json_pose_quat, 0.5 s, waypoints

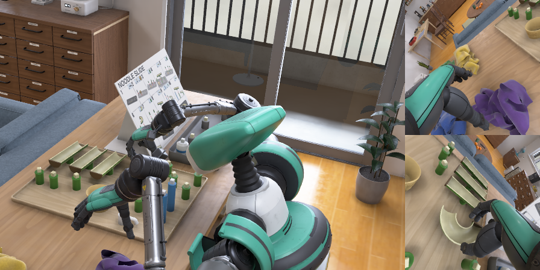R 530 -196 90, -2 -12 -99, 99 -11 -1, 56, tips 15 11 124, 24 82 125, 6 82 125, -10 40 66, -21 39 60. L 397 289 206, 0 0 -100, -100 0 0, 96, tips 15 12 123, 21 -106 124, 4 -106 125, -13 -107 122, -28 -104 102. Base. Camera -65 1146 975, 25 -84 -47, -94 -33 9
{"right": {"position": [0.530, -0.196, 0.090], "rotation": [0.039, 0.744, 0.665, -0.049], "gripper": 0.056, "thumb": [0.015, 0.011, 0.124], "index": [0.024, 0.082, 0.125], "middle": [0.006, 0.082, 0.125], "ring": [-0.010, 0.040, 0.066], "little": [-0.021, 0.039, 0.060]}, "left": {"position": [0.397, 0.289, 0.206], "rotation": [0.000, 0.707, -0.707, -0.001], "gripper": 0.096, "thumb": [0.015, 0.012, 0.123], "index": [0.021, -0.106, 0.124], "middle": [0.004, -0.106, 0.125], "ring": [-0.013, -0.107, 0.122], "little": [-0.028, -0.104, 0.102]}, "base": [0.000, 0.000, 0.000]}

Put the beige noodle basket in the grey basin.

{"right": {"position": [0.586, -0.006, 0.095], "rotation": [0.091, 0.707, 0.696, -0.090], "gripper": 0.057, "index": [0.023, 0.082, 0.125], "little": [-0.021, 0.039, 0.059]}, "left": {"rotation": [0.000, 0.707, -0.707, 0.000]}}
